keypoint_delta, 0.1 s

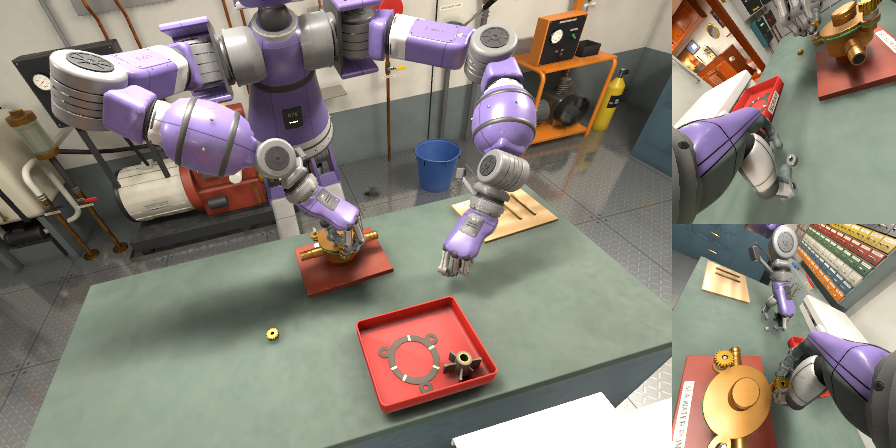R -42 492 497, 0 100 0, 93 0 -36, 16, tips 15 31 124, 24 62 126, 6 63 126, -10 40 64. L 189 585 488, 0 100 0, 70 0 72, 15, tips 17 -25 107, 17 -68 107, 7 -43 75, -10 -40 66. Base. Camera 607, -8 66 75, 99 12 0

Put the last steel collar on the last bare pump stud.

R500501500518500501482500500t502516495i499492498m500491496r500500497 L500500500503500504497500497t500501500i500500500m500500500r500500500 B500500500
